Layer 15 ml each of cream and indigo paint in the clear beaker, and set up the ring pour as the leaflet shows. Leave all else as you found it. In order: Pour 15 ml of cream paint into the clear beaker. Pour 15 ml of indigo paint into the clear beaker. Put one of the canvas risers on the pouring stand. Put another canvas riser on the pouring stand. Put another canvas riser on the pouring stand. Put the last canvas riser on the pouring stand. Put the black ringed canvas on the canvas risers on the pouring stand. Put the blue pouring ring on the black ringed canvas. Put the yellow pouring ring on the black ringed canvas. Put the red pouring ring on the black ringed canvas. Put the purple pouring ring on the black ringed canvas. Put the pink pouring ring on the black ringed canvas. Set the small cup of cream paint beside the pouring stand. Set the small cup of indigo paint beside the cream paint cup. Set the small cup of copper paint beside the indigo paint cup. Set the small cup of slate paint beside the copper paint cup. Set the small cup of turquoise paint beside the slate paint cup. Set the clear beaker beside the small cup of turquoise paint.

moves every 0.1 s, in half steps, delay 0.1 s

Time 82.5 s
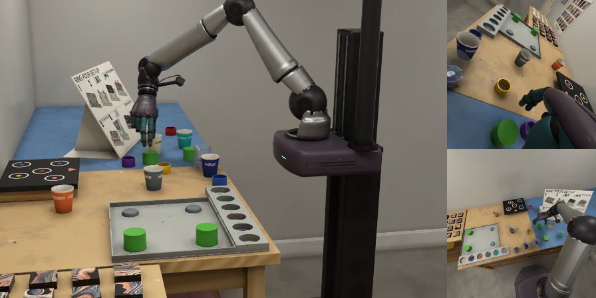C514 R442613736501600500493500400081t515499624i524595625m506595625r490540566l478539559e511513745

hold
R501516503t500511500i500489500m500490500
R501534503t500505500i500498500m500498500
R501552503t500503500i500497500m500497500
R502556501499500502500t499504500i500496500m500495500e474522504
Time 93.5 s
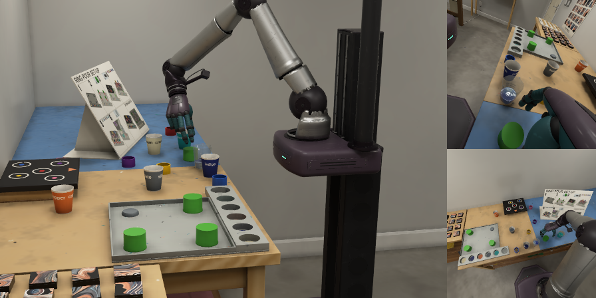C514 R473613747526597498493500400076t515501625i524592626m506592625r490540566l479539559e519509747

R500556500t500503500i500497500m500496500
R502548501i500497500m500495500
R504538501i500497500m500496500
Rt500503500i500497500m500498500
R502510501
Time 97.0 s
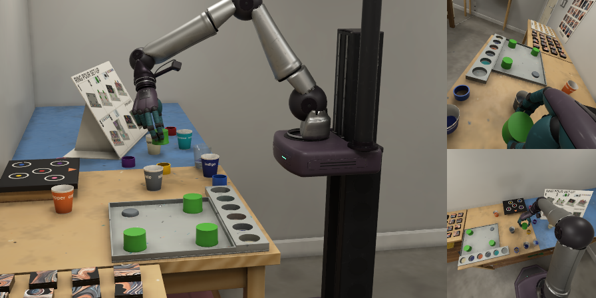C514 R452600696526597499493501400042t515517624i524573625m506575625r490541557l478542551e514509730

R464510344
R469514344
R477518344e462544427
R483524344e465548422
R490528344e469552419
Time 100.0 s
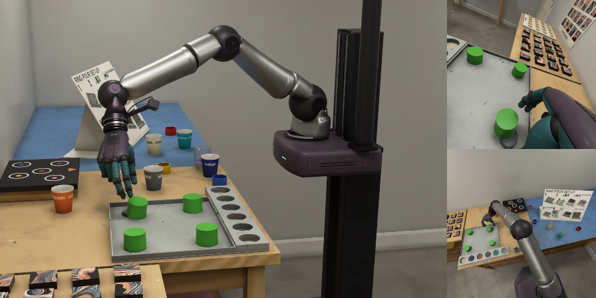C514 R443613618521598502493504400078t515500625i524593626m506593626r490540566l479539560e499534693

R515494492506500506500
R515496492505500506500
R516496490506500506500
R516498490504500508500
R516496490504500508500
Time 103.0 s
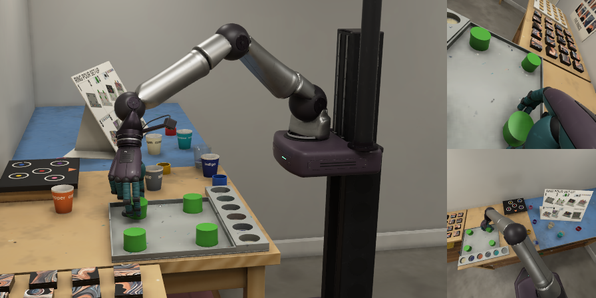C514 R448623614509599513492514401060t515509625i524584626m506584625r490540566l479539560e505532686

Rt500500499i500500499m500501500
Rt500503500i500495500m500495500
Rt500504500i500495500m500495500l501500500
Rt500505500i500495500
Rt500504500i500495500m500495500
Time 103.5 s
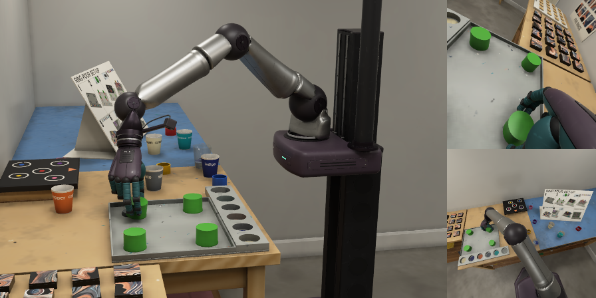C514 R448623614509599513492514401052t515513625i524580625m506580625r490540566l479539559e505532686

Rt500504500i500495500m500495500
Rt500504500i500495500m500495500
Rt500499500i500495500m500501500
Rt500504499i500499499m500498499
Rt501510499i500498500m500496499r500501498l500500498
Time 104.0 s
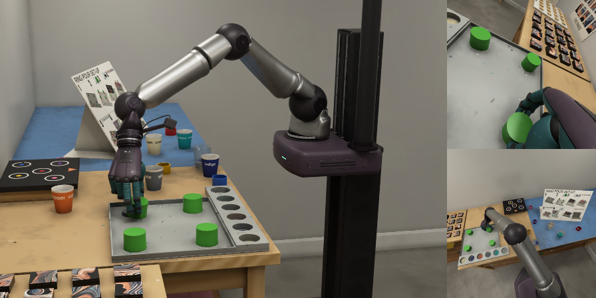C514 R448623614509599513492514401045t515515625i524574625m506575626r490540566l479539559e505532686

Rt501517497i499495499m500493498r500500497
R502496501498500499500t501515498r500500497l501500497
R501490503497500497500t501515498i499492499m500491498r500500497
R501480504494500494500r500500497l501500498
R498472506490500491500r500500497l500500498
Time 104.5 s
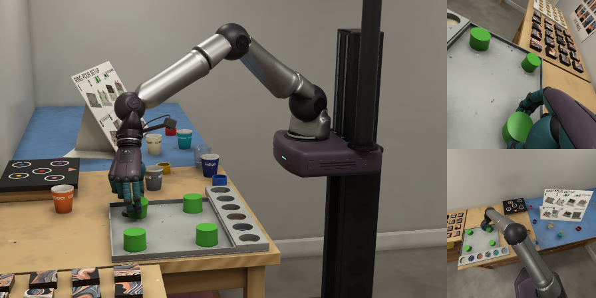C514 R448623614510599513492514401042t515517624i523574625m506575625r490540562l479539556e505532686

R495466509487500488500r500500497l500500498
R490468512486500485500
R481474519486500485500r500501498l500501498
R476482522486500485500
R476488524489500488500
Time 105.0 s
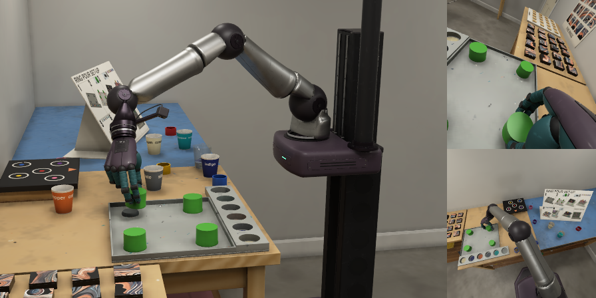C514 R446617616519598504493506400042t515517624i524573626m506575625r490540559l479539553e501533691

R480492519491500489500r499501499l500501499
R487494515494500494500
R493498510
R498498506r500501499l500501499
hold
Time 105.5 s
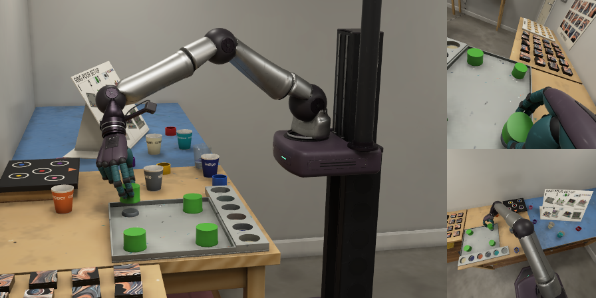C514 R442615619525597498493500400042t515517624i524573626m506575625r490541557l478541552e496536695

hold
R502510501501500498500
R501520498501500496500
R501532498502500494500
R500532500
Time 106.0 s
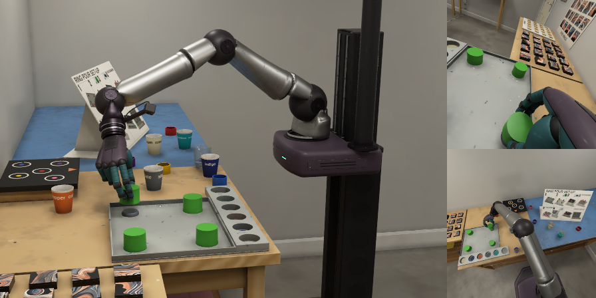C514 R442617619526596498493500400042t515517624i524573626m506575625r490542556l478542551e496538695

R501530503501500496500
R501524503
R501520503
R501516503
hold
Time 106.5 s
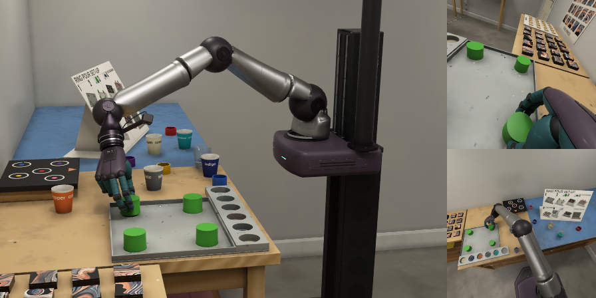C514 R442623619529596499493501400042t515517624i524573626m506575625r490542556l478542551e494542694

hold
hold
Rt500508499i500496499m500496499
Rt500499500i500499500m500499500
Rt500498500i500502500m500502500
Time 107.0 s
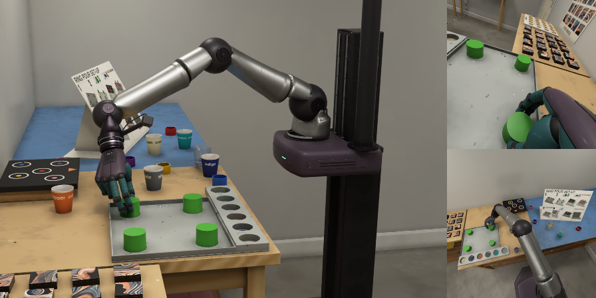C514 R442624619529596499493501400042t515517624i524573625m506575625r490542556l478542551e493543694

R502496501t500496500i500504500m500504500
R501482503t500491500i500513500m500511500r500499502l500499501
R502466501t500486500i500517500m500516500l500500503
R503454503t500490500i500513500m500512500r500499506l500499503
R503454503r500499504l501498506e512482495
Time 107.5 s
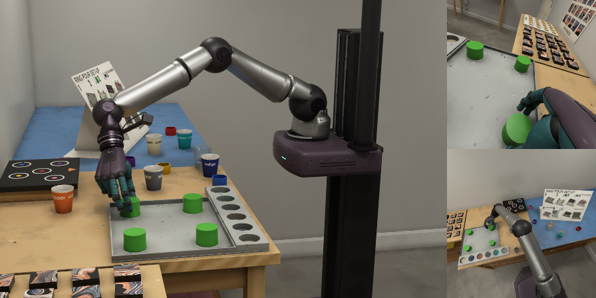C514 R442623618529596499493501400059t515509625i524583626m506583625r490541557l478541552e494542694

R501466503i500501500
Rr500500502l500500503
Rr500500502l500500502
Rr500500502
Rr500500502
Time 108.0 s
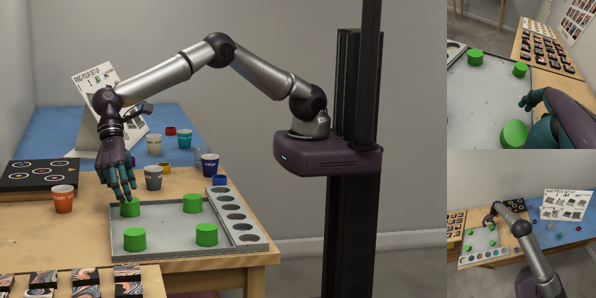C514 R442616619529596499493501400076t515501625i524592626m506592625r490540563l478540558e495539693

R501496504t500505500i500495500m500494500r500500502
R494480513501496503500t500501500i500501500m500499500
R486464525504490508500t500506500i500498500m500497500r500501500
R475458540509476518500t500504500i500497500m500495500r500500501
R469464551517460526500i500491500m500495500
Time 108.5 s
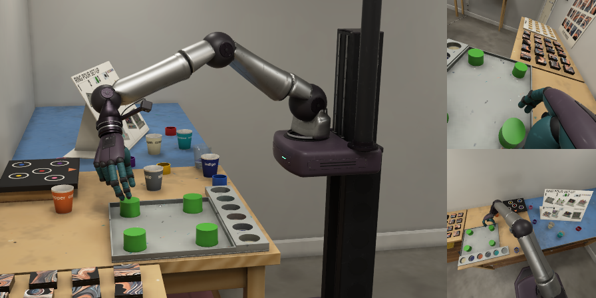C514 R441615619528596500494502400071t515504625i524591626m506589625r490540566l478539559e496538694

R463474558523446532500t500504500i500497500m500495500
R462482562527440536500i500496500m500497500
R461486563528440538500t500504500
R460492567527440540500t500504500i500497500m500497500r500500499
R460496567527440540500t500501500m500499500r500500499
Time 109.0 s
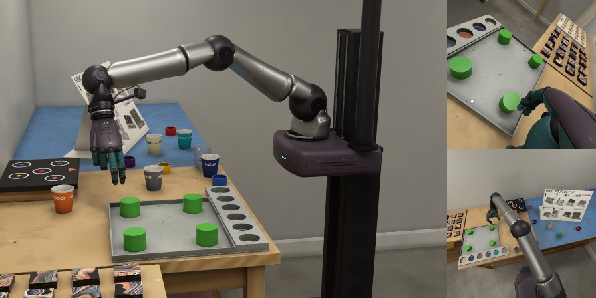C514 R432609633500598521529520406057t515510625i524583626m506582625r490540566l478539559e495541692

R460502569528440538500t500504500i500498500m500498500
R462506570528440538500t500499500i500500499m500501500r500500501
R462512570528438538500
R462518570526438537500i500501500
R462522570525438539500
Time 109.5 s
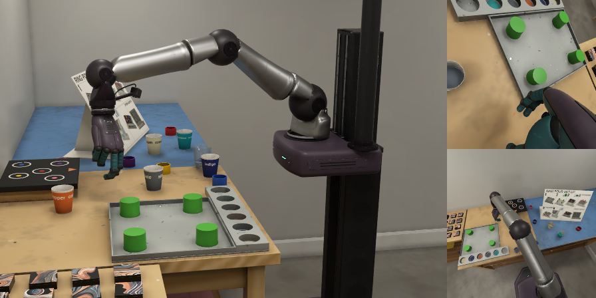C514 R421609648460586532556550434054t515512625i524581625m506581625r490540566l478539559e499536691

R461524572525440539500
R462526570525440539500
R462528570526442537500
R465528567525444535500
R470522556520454529500e515482507
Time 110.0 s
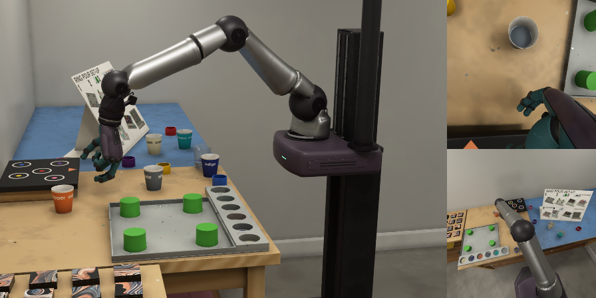C514 R412613661428566522560574470055t515512625i524582625m506582625r490540566l478539559e504527694

R479516542516464522500e510488503
R488508524508480513500
hold
hold
R501498503500500500500
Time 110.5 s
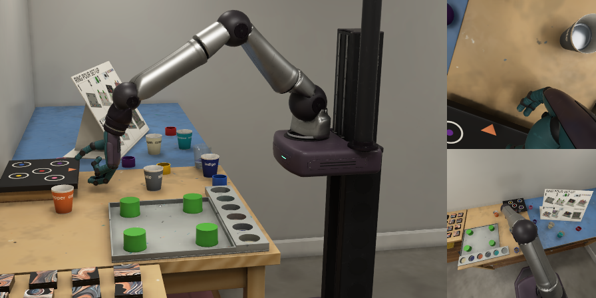C514 R406617669414550506550587496055t515512625i524582625m506582625r490540566l478539559e506524695

hold
R501500503t500505500i500495500m500495500
R492508504
R484518505502500501500t500505500i500495500m500495500
R475522505501500503500t500504500i500495500m500495500
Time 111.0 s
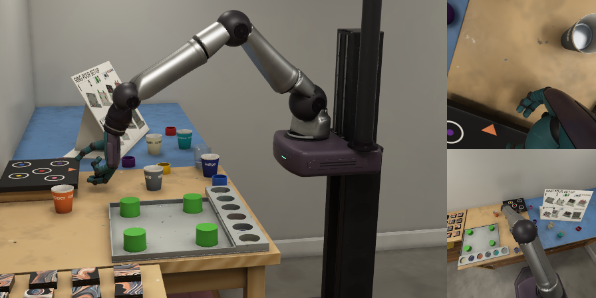C514 R405618670414550506550587496048t515515625i524578625m506578625r490540566l478539559e506524695

R472522504501500504500t500504500i500495500m500495500
R470514503500500506500t500504500i500495500m500495500
R471510506500500506500t500505500i500495500m500495500
R474504504501500511500t500505500i500495500m500495500
R480502504500500515500t500505500i500494500m500495500
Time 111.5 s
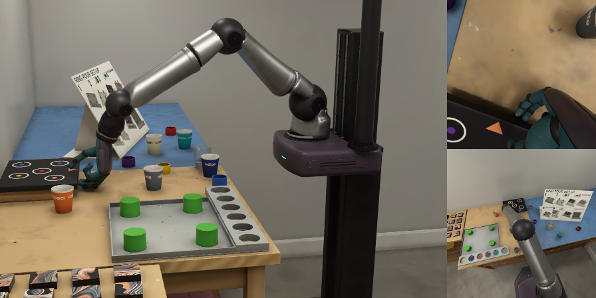C514 R399622670412547507547588497034t515521625i524571626m506570625r490540566l478539559e502530694

R491498501502500521500t499505500i500494500m500495500
R504498501502500528500t499505500i500494500m500495500
R510496501502500534500t500505500i500494500m500495500
R510494501502498534500t500505500i500499500m500494500
R508494500501498530500t500505500m500494500
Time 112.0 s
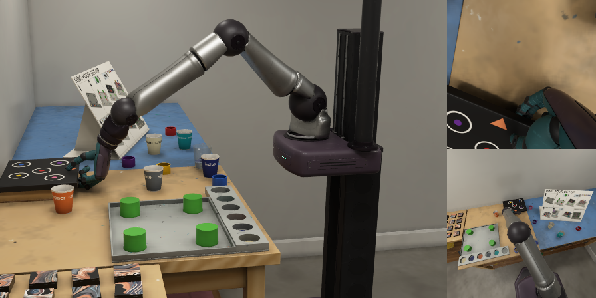C514 R396622671406532507532595498019t515529625i524562626m506563626r490540567l478539559e505530688

R508496502502500521500t500506500m500499500
R506496502500500513500t500502500i500498500m500497499
R503496503500500506500t501515494i498491497m499490495r500500498l501500499
Rt503528487i497484494m499482491r500500497l501500497
Rt505538480i497480492m499478488r500500497
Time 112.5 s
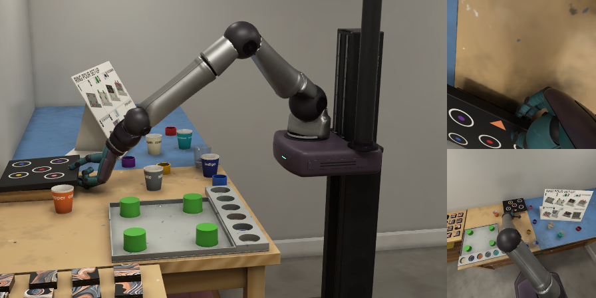C514 R397620670402518507518598499012t515533625i524561626m506560626r490540566l479539559e511531680

Rr500500497l500500497
Rr500500497
R502496501499500502500r500500497l500501498
R503492499499502504500i495482492r500500497l501501498
R504484499498502506500
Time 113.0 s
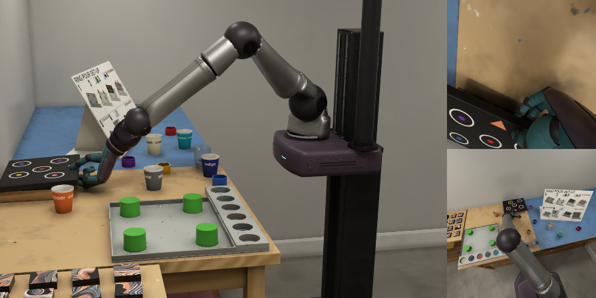C514 R397620670402517507517599499009t515534624i525559625m503559626r490540561l479540555e512531679

R504476499500500506500r500501497l500501498
R509460497
R521446486
R544436467r499501499l500501499
R566436449
